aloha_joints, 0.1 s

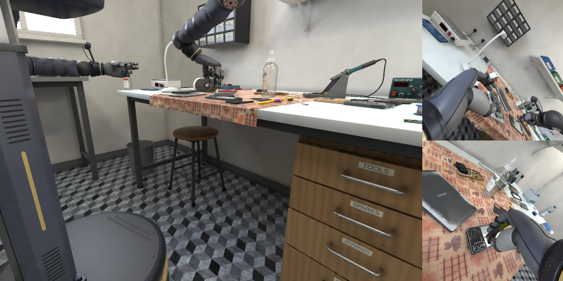R joints 69 28 -99 94 33 -102 130, 548 -187 818, 10 -12 -99, 54 -83 15, 3, tips 15 39 123, 23 59 125, 6 54 124, -10 41 57, -22 42 52. L joints -17 27 7 103 120 -36 -3, 470 230 904, 29 -96 0, -96 -29 0, 35, tips 15 -22 124, 24 -72 125, 6 -72 125, -10 -40 66, -22 -39 59. Torso joints 703. Base. Camera -283 -670 856, 82 49 -29, 52 -86 0
[-0.289, 0.464, 0.121, 1.802, 2.090, -0.632, -0.052, 0.36, 0.015, -0.022, 0.124, 0.024, -0.072, 0.125, 0.006, -0.072, 0.125, -0.010, -0.040, 0.066, -0.022, -0.039, 0.059, 1.198, 0.480, -1.732, 1.646, 0.580, -1.786, 2.269, 0.03, 0.015, 0.039, 0.123, 0.023, 0.059, 0.125, 0.006, 0.054, 0.124, -0.010, 0.041, 0.057, -0.022, 0.042, 0.052, 0.703, 0.000, 0.000, 0.000]

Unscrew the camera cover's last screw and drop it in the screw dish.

[-0.286, 0.466, 0.118, 1.801, 2.088, -0.629, -0.048, 0.36, 0.016, -0.022, 0.124, 0.024, -0.071, 0.125, 0.006, -0.072, 0.125, -0.010, -0.040, 0.066, -0.021, -0.039, 0.059, 1.198, 0.507, -1.755, 1.673, 0.550, -1.727, 2.226, 0.00, 0.017, 0.054, 0.117, 0.022, 0.049, 0.122, 0.006, 0.048, 0.121, -0.011, 0.042, 0.056, -0.022, 0.042, 0.051, 0.703, 0.000, 0.000, 0.000]
